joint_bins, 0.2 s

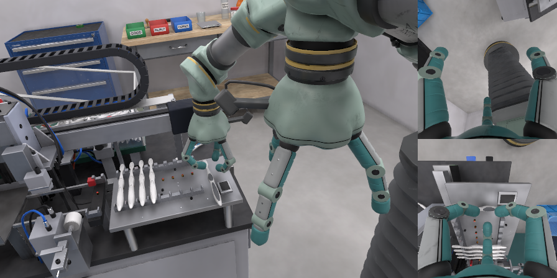R joints 120 -16 137 98 44 61 44, 506 -322 945, 1 0 -100, 50 87 0, 30, tips 0 -23 133, 19 12 133, -20 12 133. L joints 111 11 -85 91 -111 121 -50, 453 -10 1121, 0 0 -100, 0 -100 0, 142, tips 0 82 147, 71 -41 147, -71 -41 147. Torso joints 355. Camera 600 223 1369, -14 -84 -53, -97 22 -9

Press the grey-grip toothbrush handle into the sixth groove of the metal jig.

127 130 128 126 128 128 128 54 128 128 128 128 128 128 128 128 128 128 128 128 128 128 128 128 255 128 128 128 128 128 128 128 128 128 128
